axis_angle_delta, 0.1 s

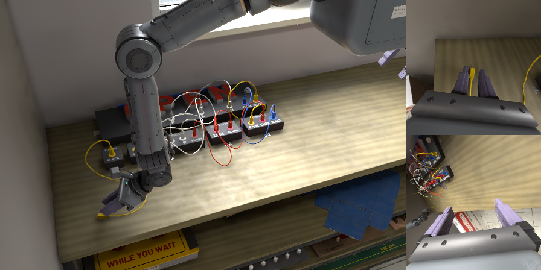R 210 -319 240, 13 51 -85, -18 -83 -53, 94. L 144 682 11, 23 73 -64, 95 -30 0, 25. Base. Camera -694 686 897, 74 -27 -62, -34 -94 0

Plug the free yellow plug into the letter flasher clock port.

right position: 0.0 0.0 0.0
left position: 0.3 1.0 -1.7; rotation: 0.00 0.00 1.00 0.5; gripper: 1.8
base: 0.0 0.0 0.0
